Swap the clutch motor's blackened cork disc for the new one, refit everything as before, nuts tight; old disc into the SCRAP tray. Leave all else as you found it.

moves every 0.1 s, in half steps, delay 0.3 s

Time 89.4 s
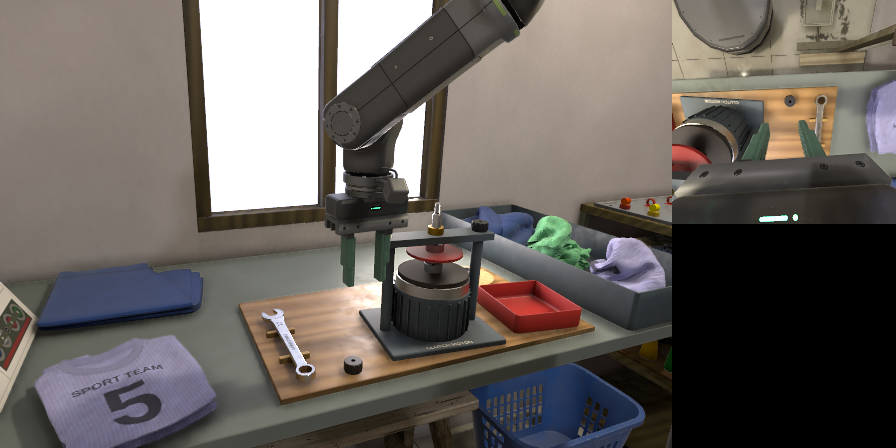C516 R510560410500600500403500475041e564439368

R567426545500600500500
R577444550500602500500
R582460554500602500500
R586478558500604498500
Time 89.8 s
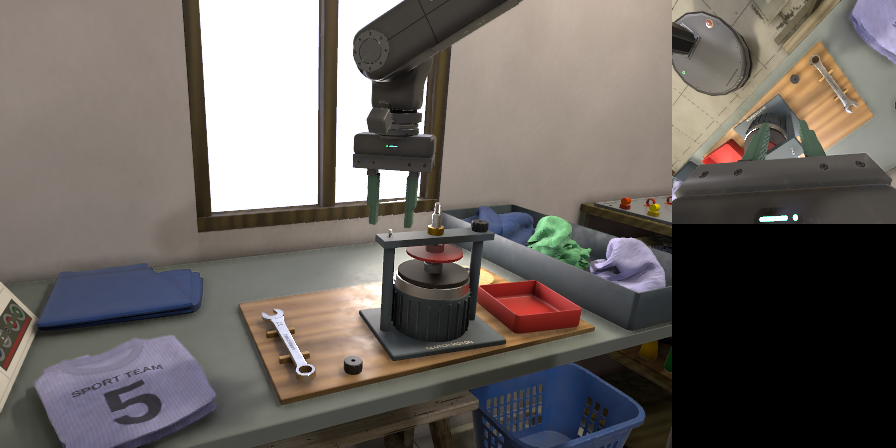C516 R522542419500600500412500547041e579430367

R588492559500604498500
R586508557500604500500
R584520556500604500500
R580534554500602500500
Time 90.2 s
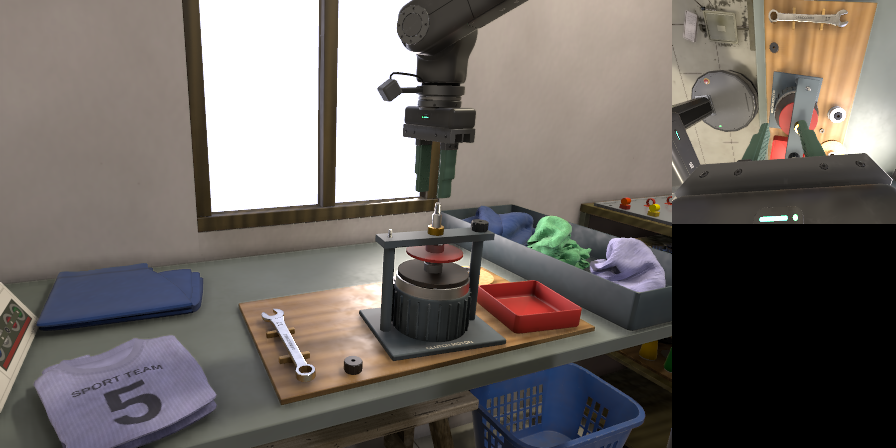C516 R541537431500600500471500596041e588427370

R573544547502596498500
R552544534502574498500
R529538518500550500500
R514522505500526500500
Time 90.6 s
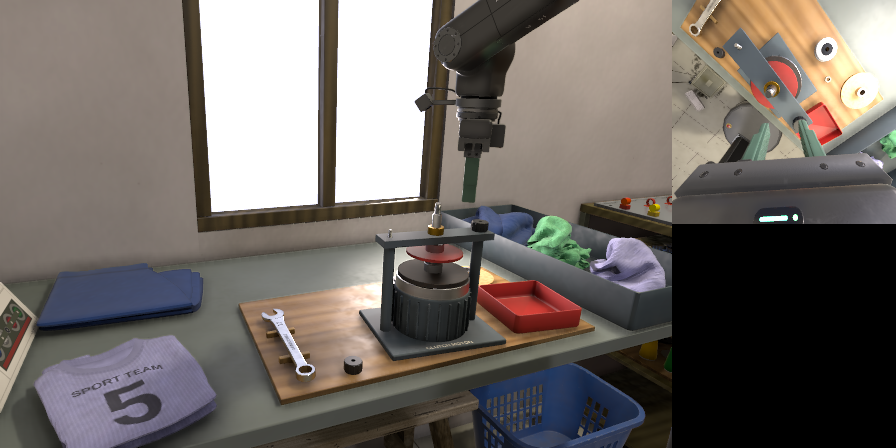C516 R558544443500600500546500589041e592429378

hold
R500498498
hold
hold
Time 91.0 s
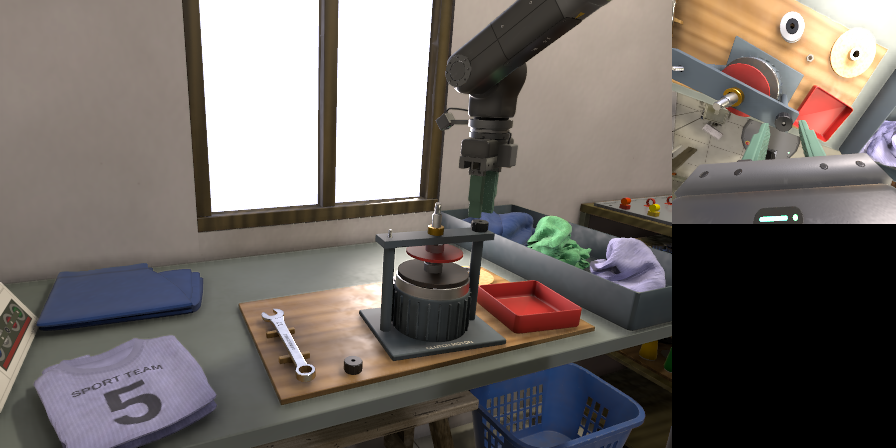C516 R562549446500600499566501575041e592430382

hold
R502512498
R502528498
R500528498
R500520498
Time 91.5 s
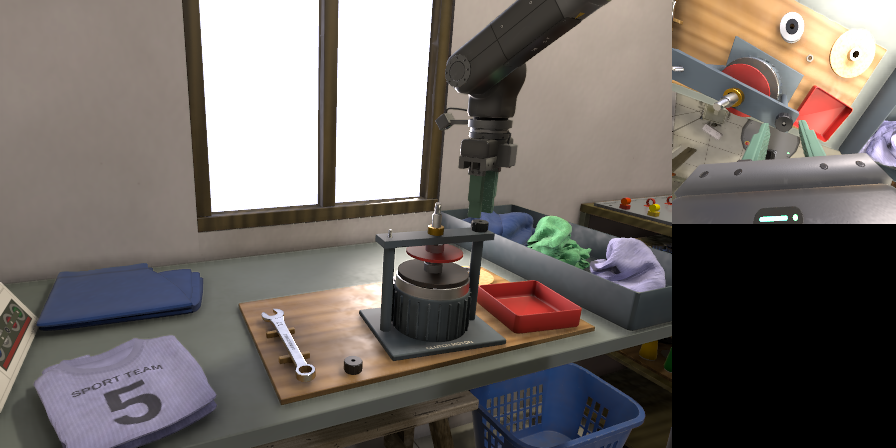C516 R562549446500600500566500576041e591431383

R502510498
hold
hold
R500498498500500500460
